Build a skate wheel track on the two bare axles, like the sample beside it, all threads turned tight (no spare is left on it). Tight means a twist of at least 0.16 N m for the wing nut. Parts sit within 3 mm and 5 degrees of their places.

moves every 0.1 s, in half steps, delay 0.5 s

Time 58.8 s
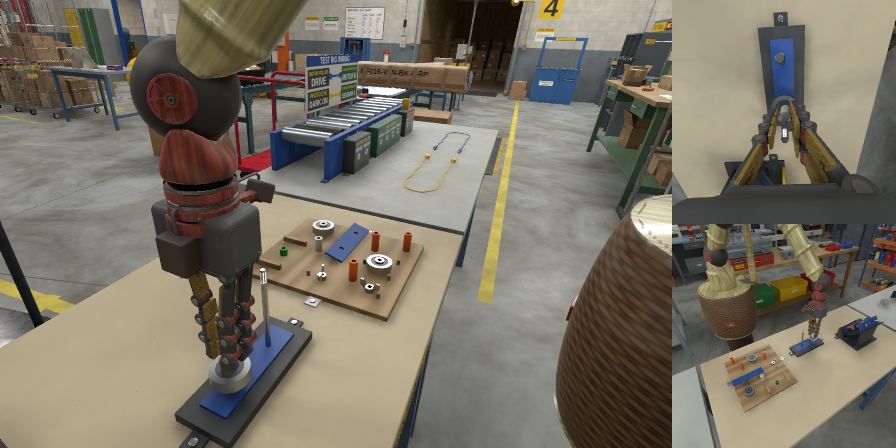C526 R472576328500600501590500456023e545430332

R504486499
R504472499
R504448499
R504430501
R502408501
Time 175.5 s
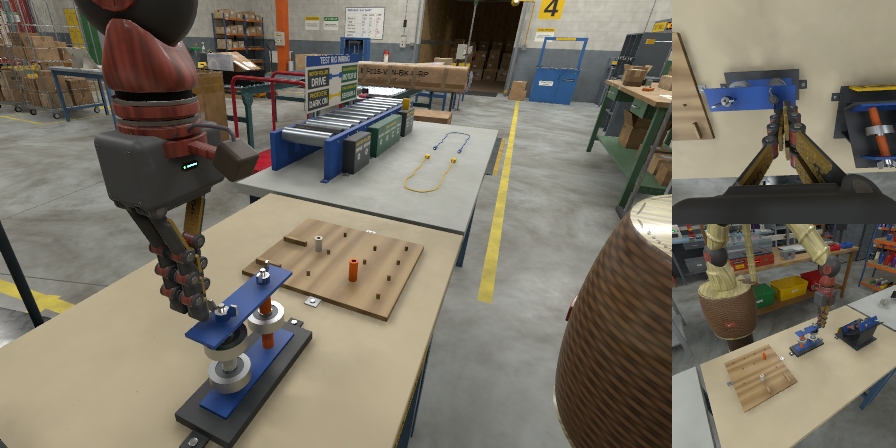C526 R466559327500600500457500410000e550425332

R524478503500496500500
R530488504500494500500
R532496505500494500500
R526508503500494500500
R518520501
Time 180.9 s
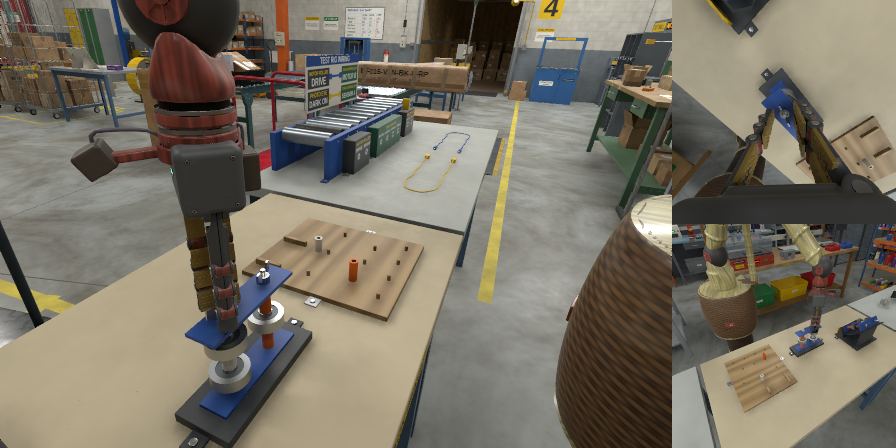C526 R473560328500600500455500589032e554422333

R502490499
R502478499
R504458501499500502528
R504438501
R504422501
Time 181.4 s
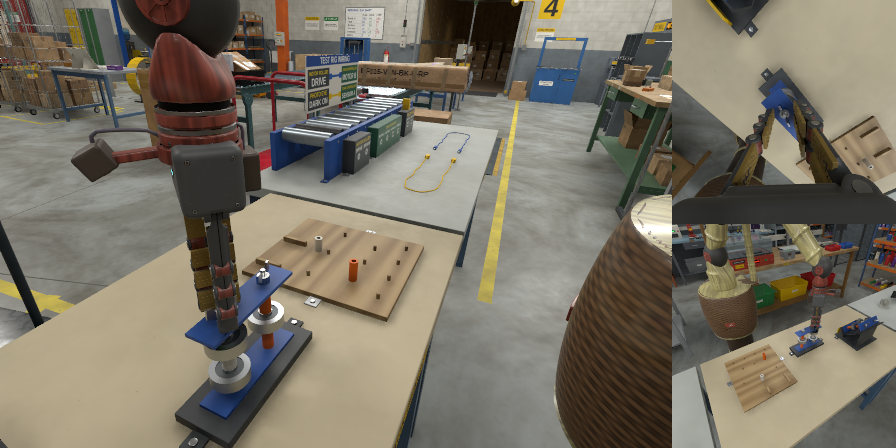C526 R473560328500600500455500589032e553422333

R504414499
R504424499
R502444499
R502468501
hold
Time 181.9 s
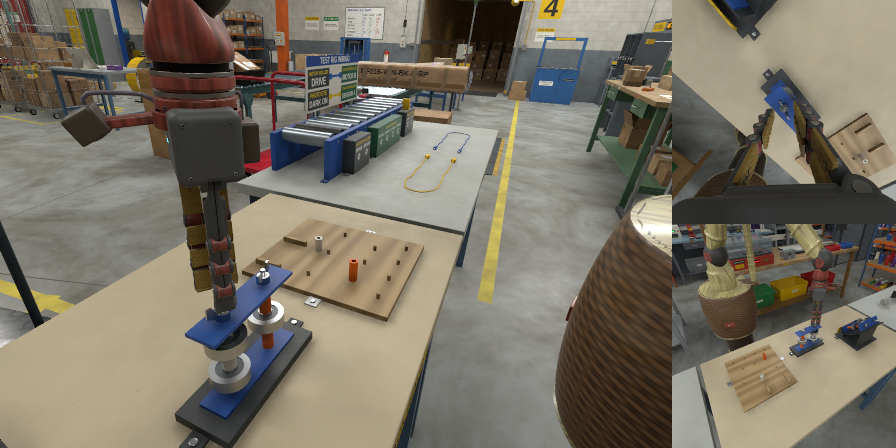C526 R473551328499600500455500589032e557418333

hold
hold
R504496499
hold
hold
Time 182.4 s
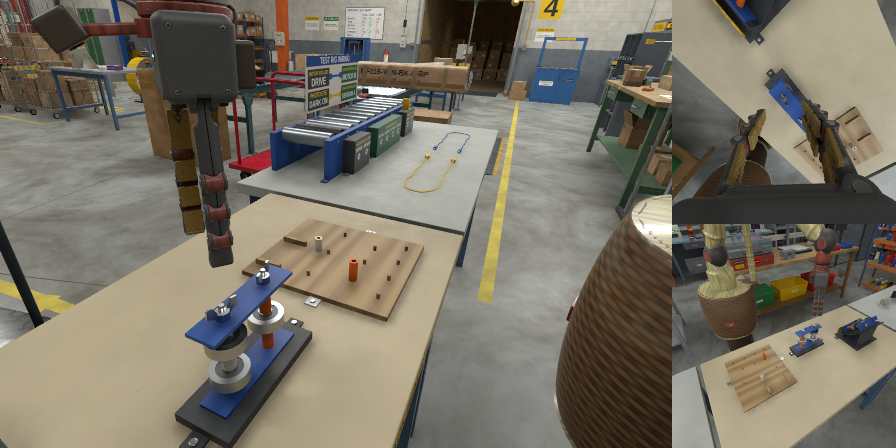C526 R473538328499600500455500589060e563411333

hold
hold
hold
hold
hold
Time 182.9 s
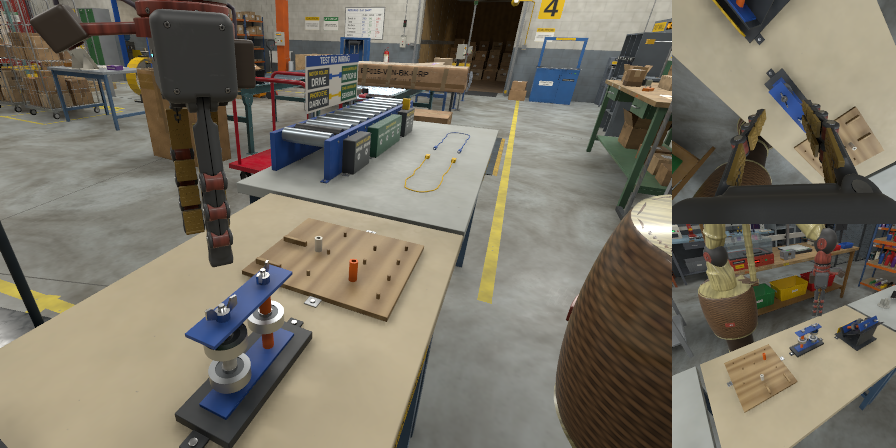C526 R473538328500600500455500589060e563411333

hold
hold
hold
hold
hold
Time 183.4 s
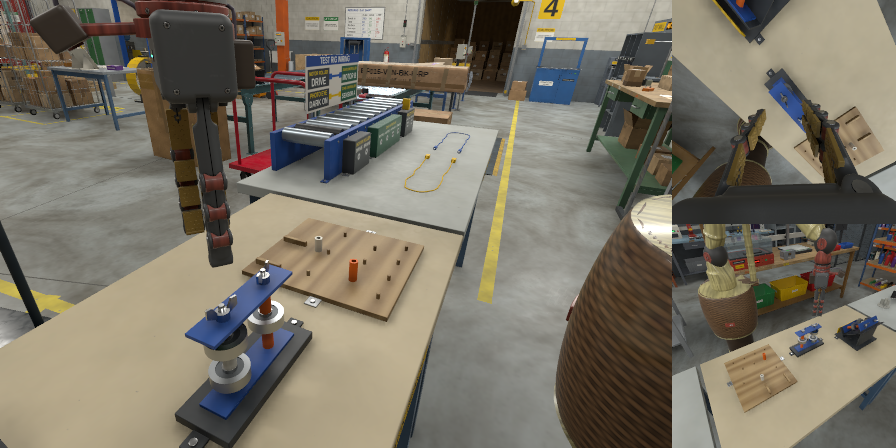C526 R473538328500600500455500589060e563411333

hold
hold
hold
hold
hold
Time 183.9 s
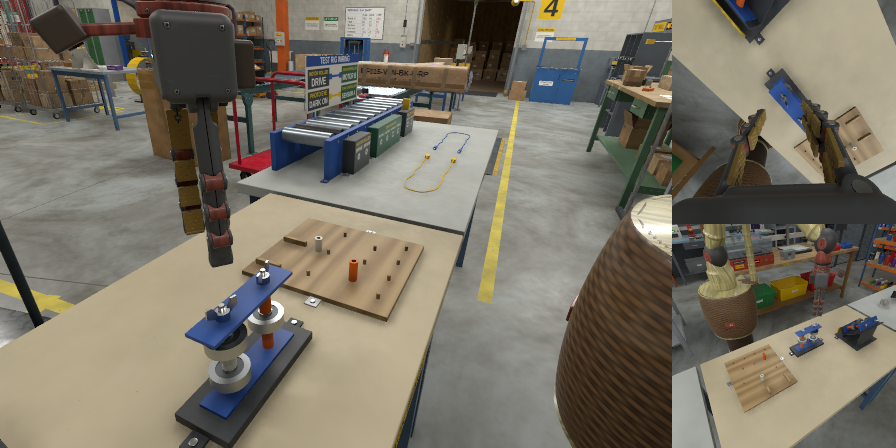C526 R473538328500600500455500589060e563411333

done
